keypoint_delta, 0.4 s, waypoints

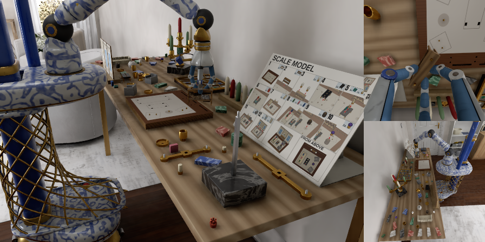R 73 344 1091, -1 100 -1, 16 1 99, 25, tips 0 -22 147, 17 11 146, -17 11 146. Base. Camera 1231, 0 40 92, 100 0 0

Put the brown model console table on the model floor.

R484497557490500521509500481t500512495i498492498m502492498 B500500500
